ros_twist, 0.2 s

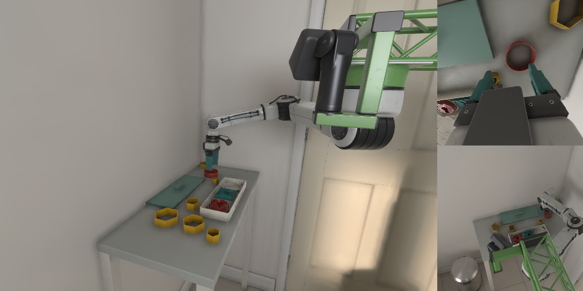R 848 -314 69, 0 0 -100, -1 -100 0, 78. Camera 509 640 434, 30 -92 -25, -95 -32 4

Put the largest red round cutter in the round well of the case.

twist: {linear: {x: 0.042, y: -0.093, z: -0.040}, angular: {x: 0.00, y: 0.00, z: 0.00}}
gripper: {position: 0.078}
